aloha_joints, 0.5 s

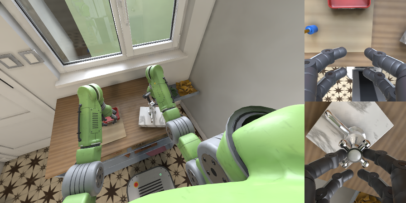R joints -2 -4 70 44 123 144 99, 538 -185 170, 0 0 -100, 90 44 0, 23, tips 18 -20 147, 18 19 147, -18 11 147, -18 -11 147. L joints -11 -23 89 47 120 148 -139, 475 124 191, 0 0 -100, 0 -100 0, 26, tips 18 21 147, 18 -21 147, -18 -21 147, -18 21 147. Torso joints 763. Base. Camera 103 -24 801, 56 -19 -81, -32 -95 0
[-0.184, -0.398, 1.548, 0.819, 2.097, 2.577, -2.432, 0.20, 0.018, 0.021, 0.147, 0.018, -0.021, 0.147, -0.018, -0.021, 0.147, -0.018, 0.021, 0.147, -0.027, -0.065, 1.228, 0.771, 2.150, 2.510, 1.721, 0.18, 0.018, -0.020, 0.147, 0.018, 0.019, 0.147, -0.018, 0.011, 0.147, -0.018, -0.011, 0.147, 0.763, 0.000, 0.000, 0.000]

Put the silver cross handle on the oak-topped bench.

[-0.184, -0.399, 1.548, 0.819, 2.097, 2.577, -2.432, 0.20, 0.018, 0.021, 0.147, 0.018, -0.021, 0.147, -0.018, -0.021, 0.147, -0.018, 0.021, 0.147, -0.027, -0.066, 1.228, 0.771, 2.150, 2.510, 1.721, 0.04, 0.018, -0.011, 0.144, 0.018, 0.007, 0.143, -0.018, -0.002, 0.142, -0.018, 0.002, 0.142, 0.763, 0.000, 0.000, 0.000]
